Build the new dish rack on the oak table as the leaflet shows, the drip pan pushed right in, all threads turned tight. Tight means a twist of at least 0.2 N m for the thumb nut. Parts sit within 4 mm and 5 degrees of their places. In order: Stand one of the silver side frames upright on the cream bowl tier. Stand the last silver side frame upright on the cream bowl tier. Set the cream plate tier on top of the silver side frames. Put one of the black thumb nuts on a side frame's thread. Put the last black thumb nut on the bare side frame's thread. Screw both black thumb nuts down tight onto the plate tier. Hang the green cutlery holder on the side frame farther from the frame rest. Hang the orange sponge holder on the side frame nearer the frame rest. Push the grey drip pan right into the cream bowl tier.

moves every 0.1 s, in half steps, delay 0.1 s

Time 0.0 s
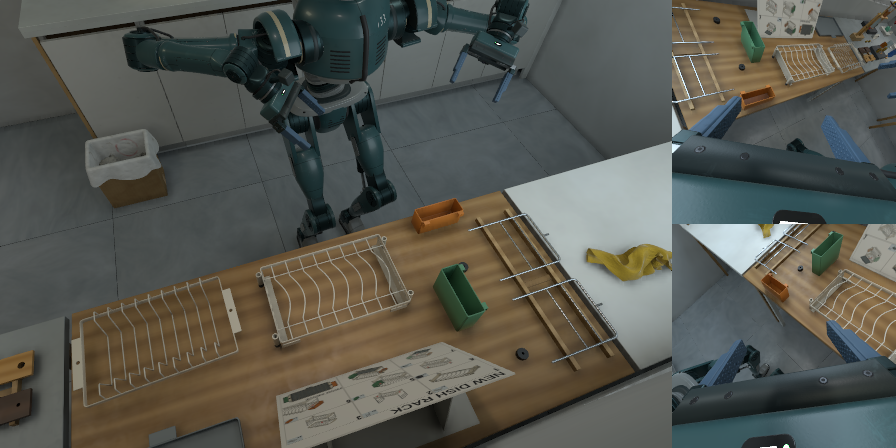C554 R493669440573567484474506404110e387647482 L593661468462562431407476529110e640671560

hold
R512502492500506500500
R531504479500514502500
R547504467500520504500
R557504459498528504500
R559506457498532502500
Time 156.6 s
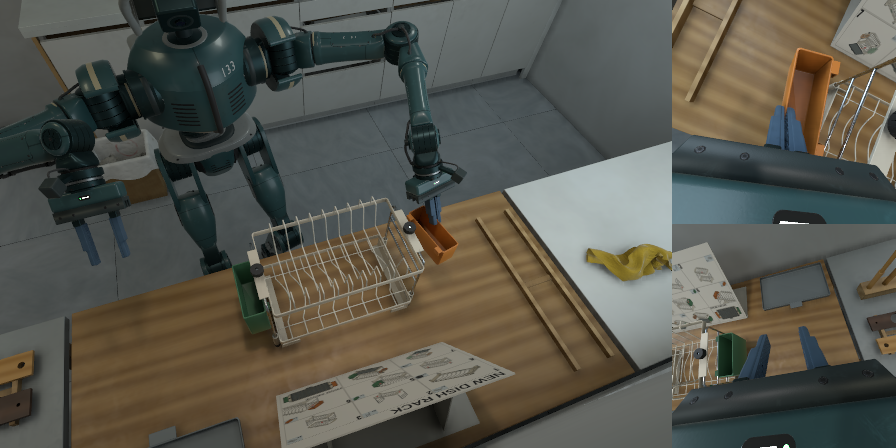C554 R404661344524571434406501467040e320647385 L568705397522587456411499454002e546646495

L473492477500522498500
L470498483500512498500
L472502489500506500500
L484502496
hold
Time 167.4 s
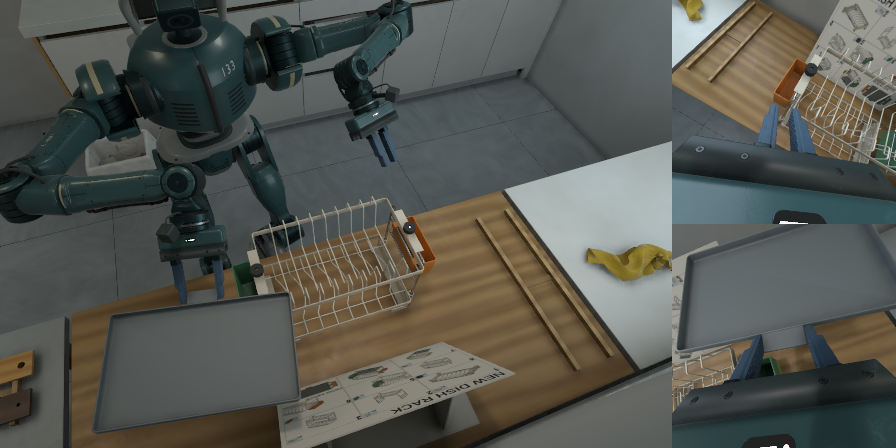C554 R443676332511570430401500484055e363645368 L537673418544571445422499437016e544642515

B480503521
B465504535
B453505547
B445505556
B441505560
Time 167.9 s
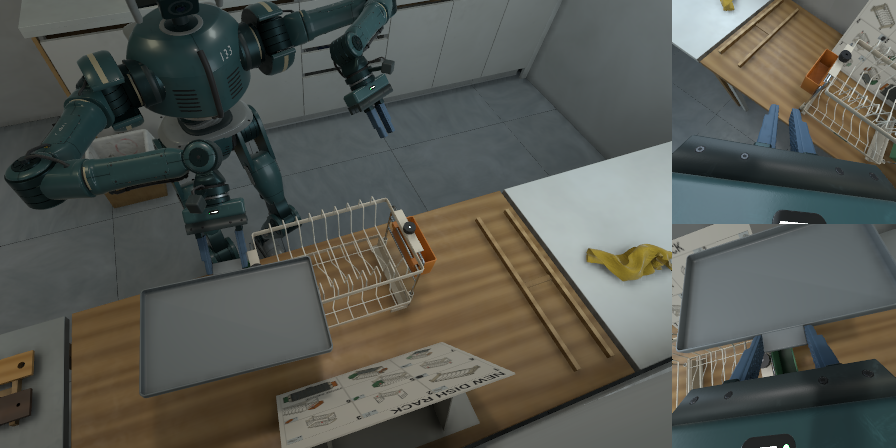C554 R454676352519571432404500473055e368645376 L538673448550571451430500428016e535642540

B441505560
B445505556
B453504549
B464503537
B478502523
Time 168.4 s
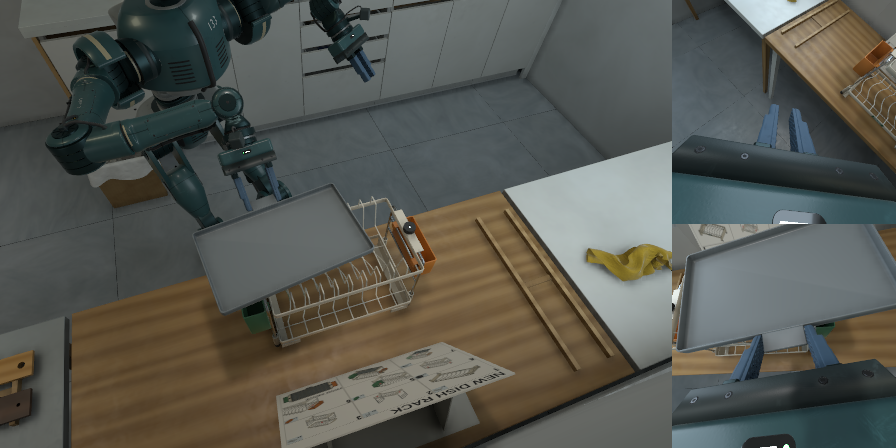C554 R467675390533570437411500454055e379645396 L529673501560571462447499415016e506642592

B492501509
hold
hold
hold
hold
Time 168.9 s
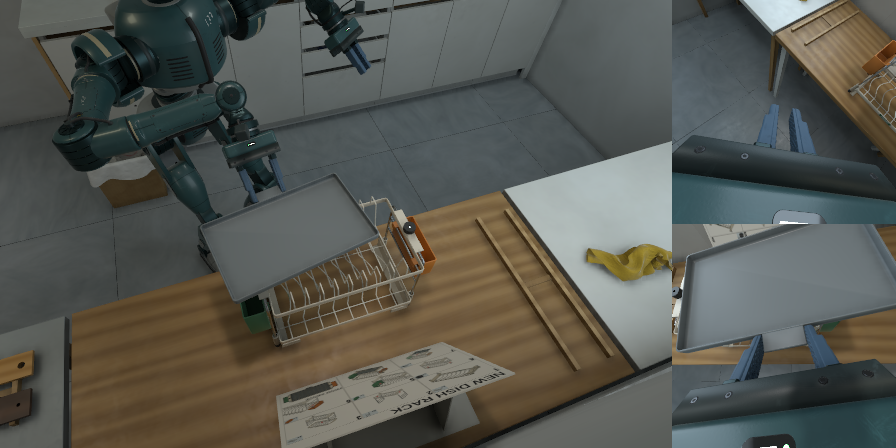C554 R468676394534571438413500451055e380645400 L527673506560571464449500414016e500642601

hold
hold
R499494528
R499490556
R500486580
R500488594
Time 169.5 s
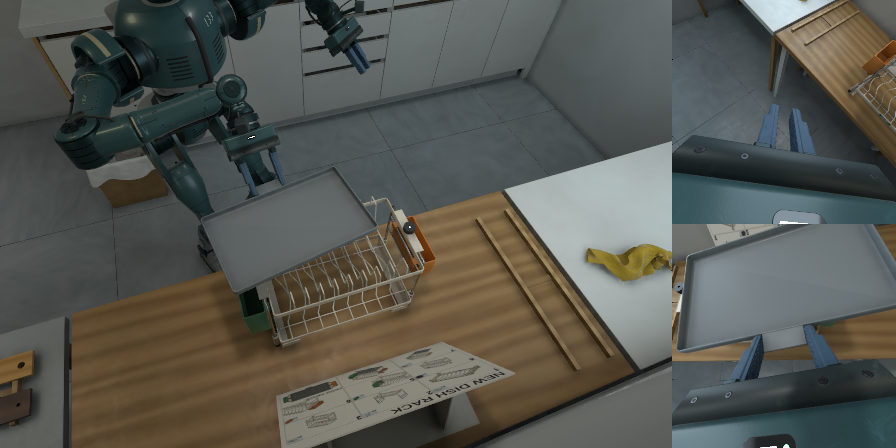C554 R468675400534570438413500452055e382644401 L527673507561571464449500414016e500642601

R499490600498502500500e553478525
R499496602e553458533
R499506602500502498500e549440541
R501514600500502498500e551432551
R504528594500504500500e554436561
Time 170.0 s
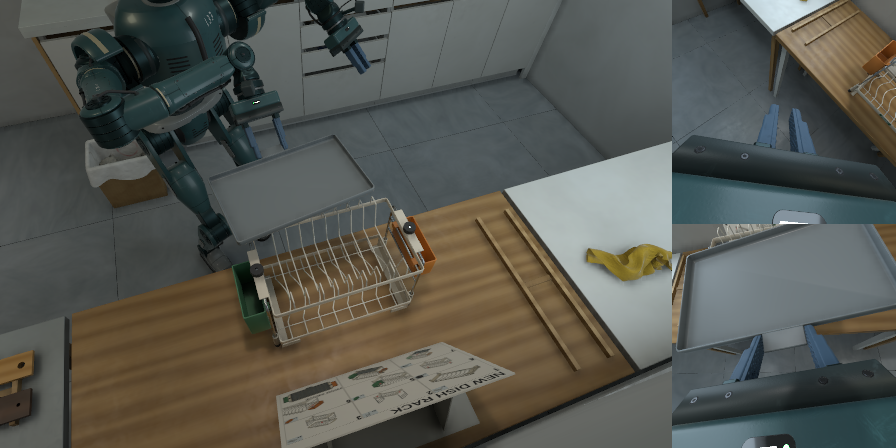C554 R468674429533570437411500454055e398632412 L527673507561571464449500414016e500642601

R504542588498504500500e556446567
R506556578498504498500e560482560
R508568566498506498500e565518550
R513582552500506500500e561540540
R515588538500506500500e553546535
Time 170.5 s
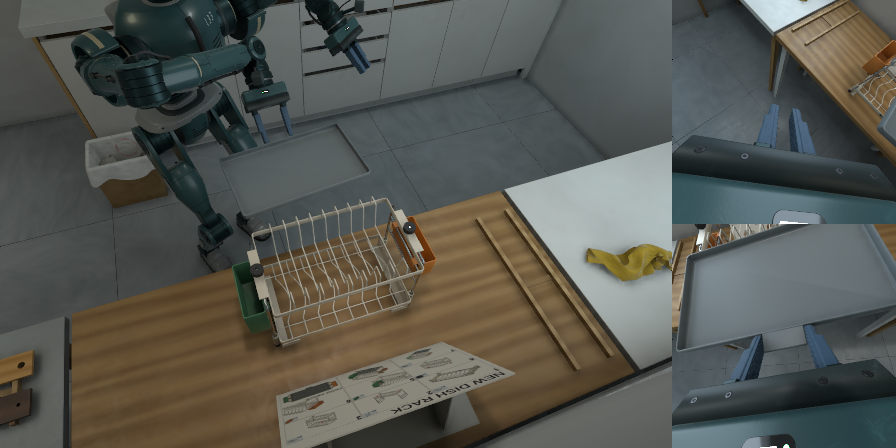C554 R469689450530570435409500459055e415630427 L527673507561571464449500414016e500642601

R515592526
R516596516498504498500
R518598504498506498500
R518598496500506500500
R518596488500504500500
